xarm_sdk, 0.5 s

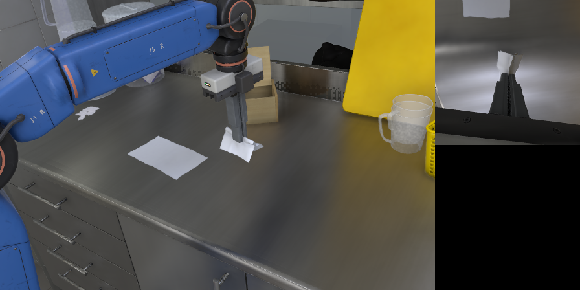R 830 -177 963, 4 1 -100, 98 -18 4, 2. Camera 221 -695 1432, 61 59 -52, 64 -76 -11
arm.set_servo_cartesian([829.7, -177.4, 963.2, 177.9, -1.1, 79.8])
arm.set_gripper_position(16)

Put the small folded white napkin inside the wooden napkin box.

arm.set_servo_cartesian([954.3, -106.1, 993.5, 173.0, -1.8, 103.1])
arm.set_gripper_position(32)
